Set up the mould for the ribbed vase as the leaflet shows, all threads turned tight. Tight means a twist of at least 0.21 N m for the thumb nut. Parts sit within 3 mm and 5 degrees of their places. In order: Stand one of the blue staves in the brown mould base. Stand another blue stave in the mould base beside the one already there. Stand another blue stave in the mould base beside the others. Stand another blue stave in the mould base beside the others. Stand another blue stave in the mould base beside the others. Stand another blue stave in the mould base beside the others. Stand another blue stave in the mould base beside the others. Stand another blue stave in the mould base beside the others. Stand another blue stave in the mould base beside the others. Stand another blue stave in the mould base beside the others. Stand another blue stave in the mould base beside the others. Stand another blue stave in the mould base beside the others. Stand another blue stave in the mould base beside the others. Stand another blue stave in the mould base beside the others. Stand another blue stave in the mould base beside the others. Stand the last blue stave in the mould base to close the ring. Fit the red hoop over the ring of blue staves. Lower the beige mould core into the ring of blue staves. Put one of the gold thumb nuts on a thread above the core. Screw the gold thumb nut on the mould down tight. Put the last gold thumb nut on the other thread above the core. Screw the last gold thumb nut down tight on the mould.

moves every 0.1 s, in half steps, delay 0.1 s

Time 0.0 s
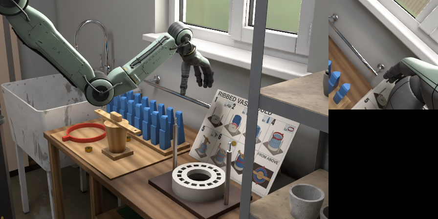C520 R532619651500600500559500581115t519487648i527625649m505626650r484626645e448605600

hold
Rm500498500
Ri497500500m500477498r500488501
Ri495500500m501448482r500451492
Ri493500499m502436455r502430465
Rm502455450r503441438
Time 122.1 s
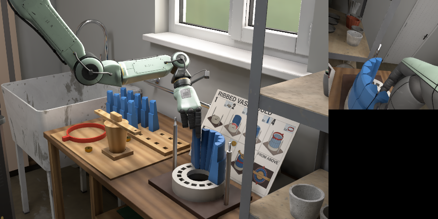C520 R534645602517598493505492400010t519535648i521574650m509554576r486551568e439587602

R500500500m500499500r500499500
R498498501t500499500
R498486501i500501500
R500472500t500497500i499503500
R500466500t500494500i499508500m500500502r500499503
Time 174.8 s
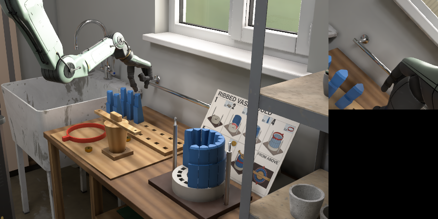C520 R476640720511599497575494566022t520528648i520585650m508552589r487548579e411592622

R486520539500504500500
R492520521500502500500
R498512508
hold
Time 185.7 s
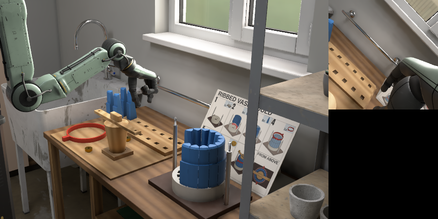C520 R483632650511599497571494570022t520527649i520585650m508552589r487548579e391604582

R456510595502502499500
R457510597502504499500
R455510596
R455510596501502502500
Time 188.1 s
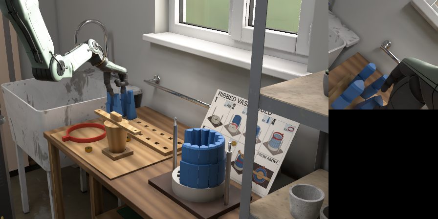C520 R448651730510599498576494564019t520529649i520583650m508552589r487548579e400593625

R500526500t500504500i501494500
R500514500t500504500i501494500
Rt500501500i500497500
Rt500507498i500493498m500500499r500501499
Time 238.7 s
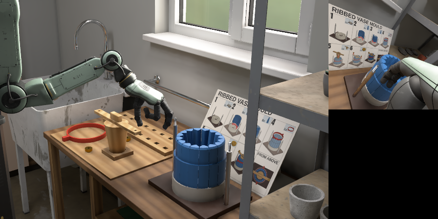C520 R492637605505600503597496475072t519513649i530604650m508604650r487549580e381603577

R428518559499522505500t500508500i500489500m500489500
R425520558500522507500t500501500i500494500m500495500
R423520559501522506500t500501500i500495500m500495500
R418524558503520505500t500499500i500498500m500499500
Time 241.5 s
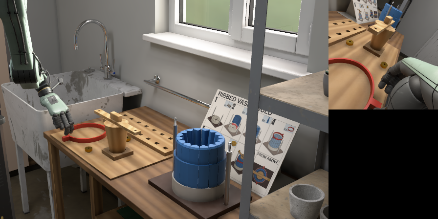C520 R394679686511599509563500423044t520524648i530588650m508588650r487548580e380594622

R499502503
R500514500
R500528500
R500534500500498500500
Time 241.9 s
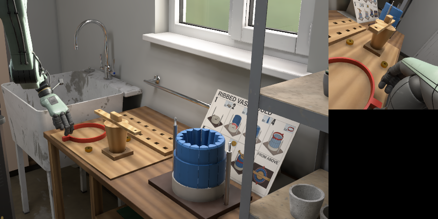C520 R394680686511599509563500423044t520524648i530588650m508588650r487548580e380594623

R500532500
R500528500
R500522500
R500512500
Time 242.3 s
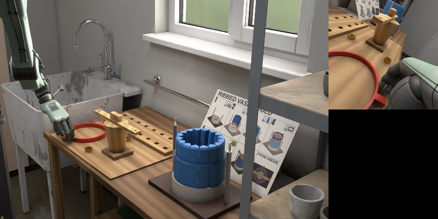C520 R394687686511599509564500423044t520524648i530588650m508588650r487548580e379592626

hold
hold
Rt500502500i500499500m500499500
Rt500505500i500496500m500495500
hold
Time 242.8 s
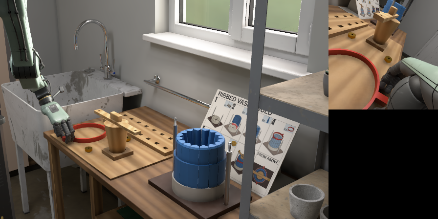C520 R394688686511599509564500423043t520525649i530587650m508588649r487548580e379591628

Rt500504500i500496500
Rt500503500i500495500m500496500
Rt500503500m500496500
Rt500503500i500495500
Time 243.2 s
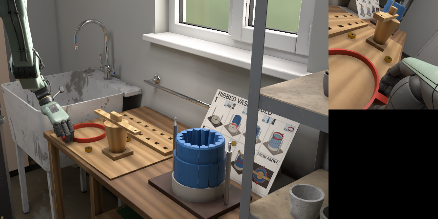C520 R394689686511599509564500423032t520530649i530581650m508583649r487548580e379591628

Rt500504500i500495500m500496501
Rt500504500i500495500
Rt500504500i500495500m500496501
Rt499504500i500495500m500495500
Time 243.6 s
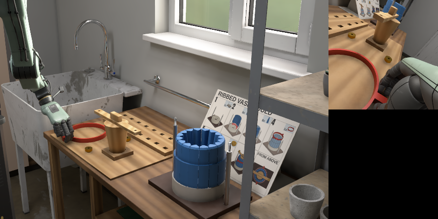C520 R394688686511599509564500423023t520535649i530576650m508580650r487548580e379592627

Rt499504500i500495500m500495500
Rt500504500i500495500m500495500
Rt500504500i500494500m500496500
Rt500499500i500499500m500496501
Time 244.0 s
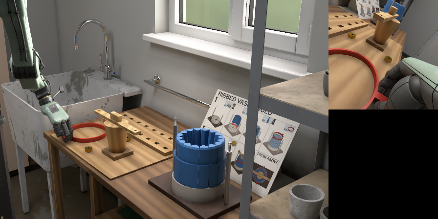C520 R394688686511599509564500423015t520538649i531571651m508574650r487548580e379592627

Ri500500499m500496500
Rm500495500
Rm500495500
Rt501508498i499497499m499498499
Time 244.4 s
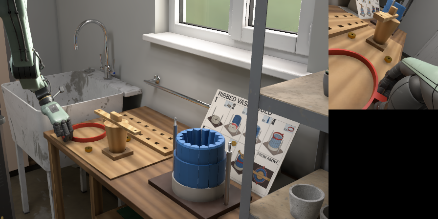C520 R394688686511599509564500423014t519537649i531570650m509570650r487548580e379592627

Rt502524492i498489496m499492496r500500497
Rt504537484i497483493m498486492r500500496
Rt505540482i497481492m499482491
Rt505538483r500500497
Rr500500497
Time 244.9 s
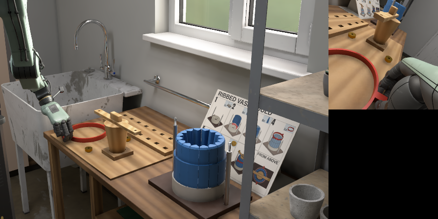C520 R394689686511599509564500423009t519540648i531569649m508569649r487548576e379592627

Rr500500497
Rr500501497
Rr500501497
R500500500
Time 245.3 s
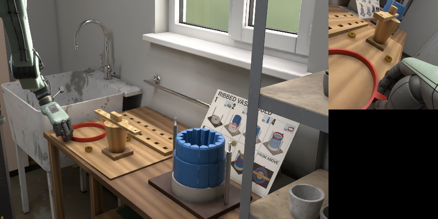C520 R394689686511599509564500423009t520540648i531569649m511569649r487549572e379592627

R500492500r500501497
R500484500
R500480500
R500478500r500502499
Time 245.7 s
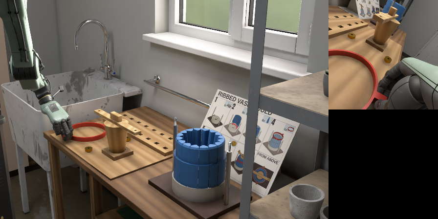C520 R394687686511599509564500423009t520540648i531569649m511569649r487550569e379592626

R502478499
R500480500
R500486500
hold
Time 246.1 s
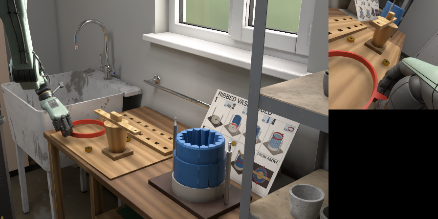C520 R394682686510599509564500423009t520540648i531569649m511569649r487552568e380594623

hold
hold
R498486501502498499500
R497470499503494498500
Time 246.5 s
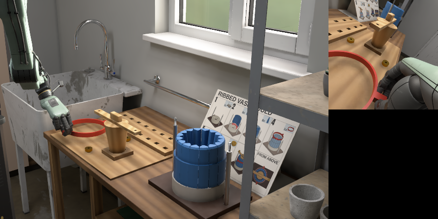C520 R394682686511599509564500423009t520540648i531569649m511569649r487552568e380594623

R499460498505488497500
R503450501507482496500
R509438504509478495500
R516430507510474494500
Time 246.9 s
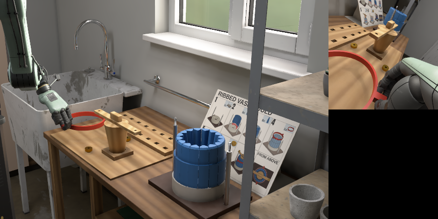C520 R394673686511598513571502429009t520540648i531569649m511569649r487552568e380597615

R528424509510474494500
R539422507510476494500
R547424500510480494500
R555428491509486495500
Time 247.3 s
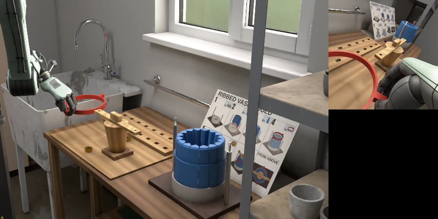C520 R400657688511597523583504444009t520540648i531569649m511569649r487552568e383601604

R561438478507490496500
R565450464
R565460453502500496500t506538482m496482490
R565468445501504497500
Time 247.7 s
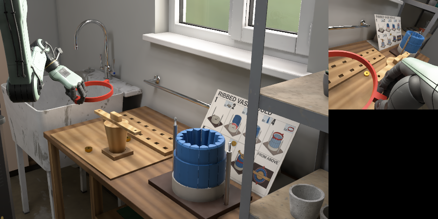C520 R413643683510595528587505452009t520540648i531569649m511569649r487552568e387603594

R565474441501506497500
R564478439499508498500
R564480439499508498500
R563482437499508498500
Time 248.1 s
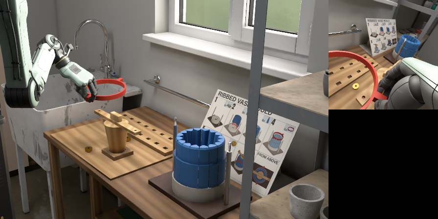C520 R427636670512595527586504448009t521541648i531569649m509569649r487552568e388604584

R560484437499510498500
R562484436499510498500
R563484437497510499500
R562484436497510499500t505537483m498483491
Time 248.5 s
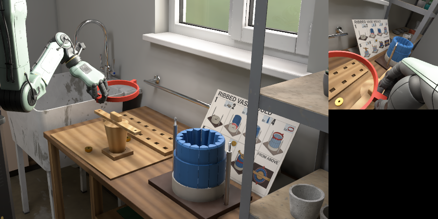C520 R441632656513596526582504443009t521541648i531569649m509569649r487552568e387604575

R563484437499510498500
R562486436499510498500
R560486437499510498500
R562486436499510498500
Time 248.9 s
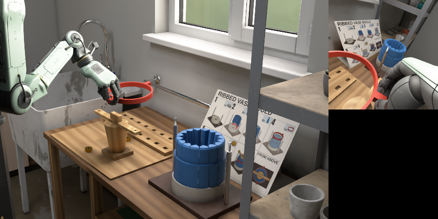C520 R454629641514596524578504438009t521541648i531569649m510569648r487552568e384603571

R561486434497508499500
R561488434497508499500
R561488434499510498500
R560488432501510497500
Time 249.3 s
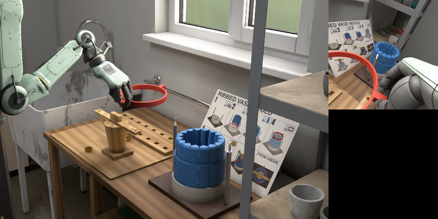C520 R468626626514597522574504433009t521541648i531569649m510569648r487552568e381603572

R560488432499508498500
R558490433499508498500
R558490433499508498500
R559492431499508498500
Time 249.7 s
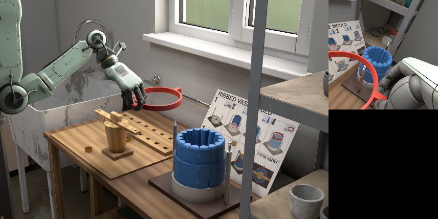C520 R480623611515597521570505429009t521541648i531569649m510569648r487552568e381603575

R559494431499508498500
R559494431498508497500
R561496429498508497500
R559500431499508498500
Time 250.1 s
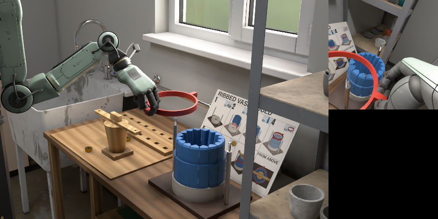C520 R493622595517597520566504425009t521541648i531569649m510569648r487552568e387604579

R557504432497506499500
R555510433497506499500
R549516437496504498500
R542522445495504499500
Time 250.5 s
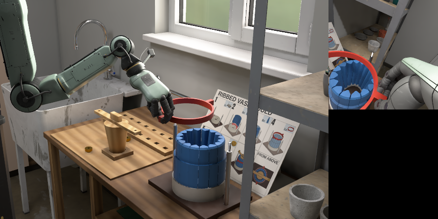C520 R505623579517597518562503422009t521541648i531569649m510569648r487552568e395604581

R532526456496502500500
R525528467496500500500
R516526476
R510520485497500499500
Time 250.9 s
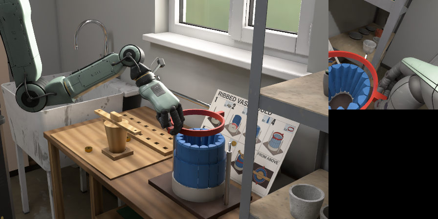C520 R512628569516598514562501421009t521541648i531569649m510569648r487552568e400603580

R505510492497500499500
hold
hold
hold
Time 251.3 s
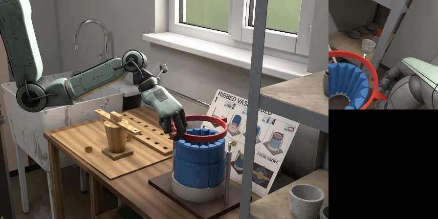C520 R513631566516598513562500421009t521541648i531569649m510569648r487552568e400603580

R502506503497500499500
R505514504
R505518504497500502500
R504518502497500502500
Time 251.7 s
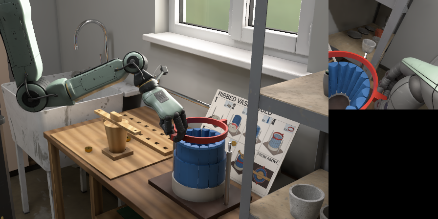C520 R514633567516598511562499421009t521541648i531569649m510569648r487552568e400603580

R502516503
R498514501
R500512500
R501510497500496500500
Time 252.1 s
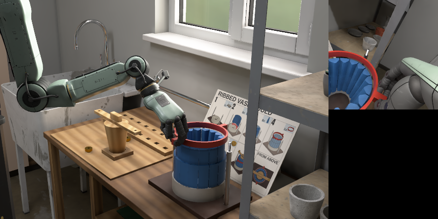C520 R514637567515598509562498421009t521540648i531569649m510569648r487552568e400603580

R510508489498484501500
R518506483498476501500
R505504497498496501500
R485506518498522504500t504537483i496480491m497483492
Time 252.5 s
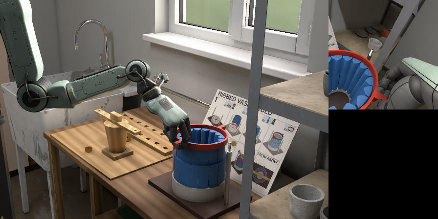C520 R516638565513599510570498428009t521540648i531569649m510569648r487552568e401603580

R478508529498534504500
R481506527498532504500
R497508506496506505500
R515508482496478505500
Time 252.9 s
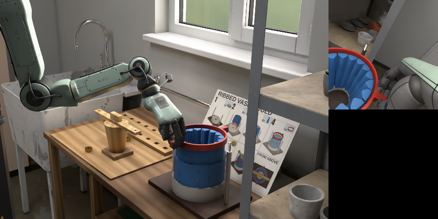C520 R513640570512599505553498416009t521540648i533569649m511569649r487552568e402603581

R523508472499464505500
R520508479499468503500
R503506498500494500500
R485506518500522500500
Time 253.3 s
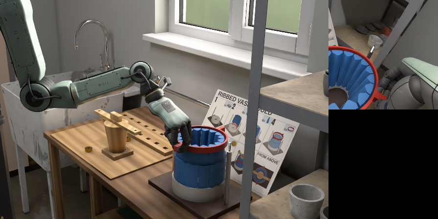C520 R516641565508600506569499428009t521540648i533568649m511569649r487552568e403603580

R477506528500534500500
R480508526500530500500
R497508506500506500500
R512508486498480501500
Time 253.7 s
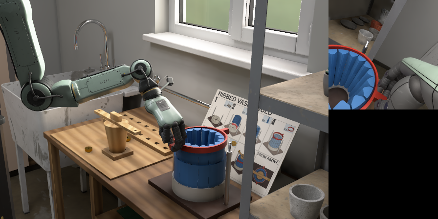C520 R513643570510599504554498416009t521540648i533568649m510569649r487552568e403603581

R511506484499480503500
hold
hold
hold
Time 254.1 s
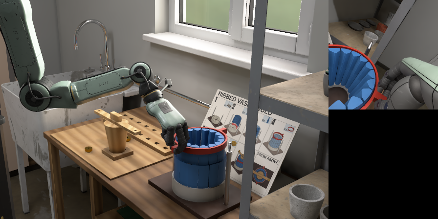C520 R514643567509599505562498422009t521540648i533568649m510569649r487552568e402603581

R501502502500500500500
R506502494500492500500
R516506484499476503500
R513508487
